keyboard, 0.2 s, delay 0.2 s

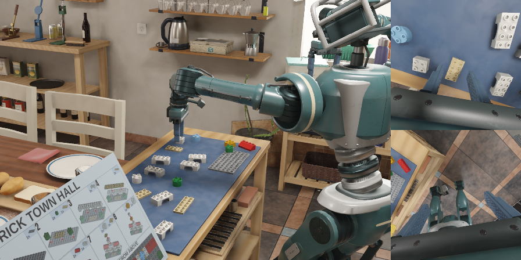R 492 404 1759, 0 100 0, 89 0 46, 110. L -49 654 1703, 1 100 0, -23 0 -97, 47. Base. Camera 722, 1 35 94, 100 -2 0

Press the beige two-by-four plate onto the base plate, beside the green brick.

L> a1
